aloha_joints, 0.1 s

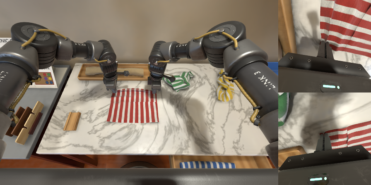R joints 90 2 -126 68 -56 12 71, 581 -91 835, -1 0 -100, -100 2 1, 2. L joints 89 10 -123 72 -58 9 64, 585 150 835, 0 0 -100, -100 1 0, 2. Torso joints 775. Base. Head 0 54. Camera 122 0 1461, 58 0 -81, 0 -100 0
[1.554, 0.179, -2.147, 1.263, -1.011, 0.153, 1.117, 0.02, 1.563, 0.033, -2.194, 1.193, -0.980, 0.216, 1.246, 0.02, 0.775, 0.000, 0.000, 0.000, 0.001, 0.950]

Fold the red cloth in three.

[1.581, 0.187, -2.131, 1.285, -1.049, 0.192, 1.123, 0.00, 1.590, 0.040, -2.174, 1.221, -1.015, 0.252, 1.254, 0.00, 0.775, 0.000, 0.000, 0.001, 0.004, 0.950]
